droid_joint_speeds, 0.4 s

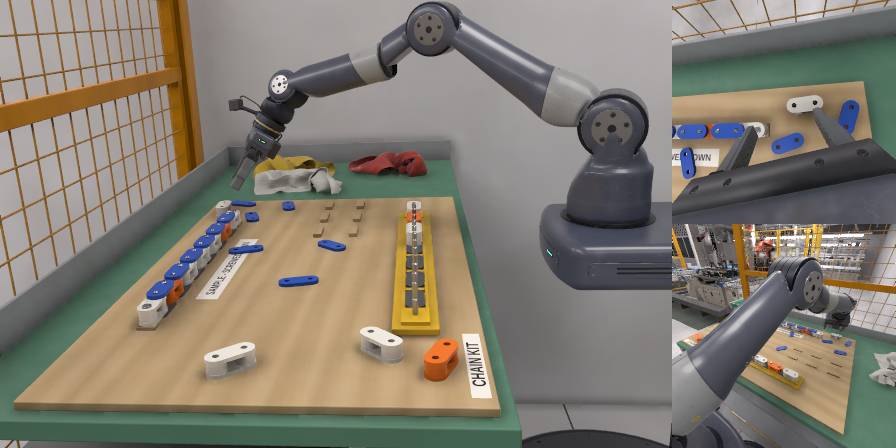R joints 17 66 38 22 48 -41, 796 -153 99, 55 13 -83, 23 -97 0, 80. Torso joints 505. Base. Camera 398 1256 422, 13 -95 -29, -99 -12 -5

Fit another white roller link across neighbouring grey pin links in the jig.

[-0.01, 0.41, -0.62, -0.27, 0.06, 0.51, 0.27, 0.000, 0.000, 0.000, 0.000]
